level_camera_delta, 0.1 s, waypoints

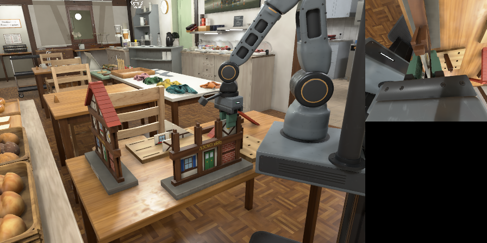R 153 325 891, 0 100 0, -53 0 85, 22. Base. Camera 521, -1 33 94, 100 4 0

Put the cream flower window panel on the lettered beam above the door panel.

R500495500500499500500 B500500500
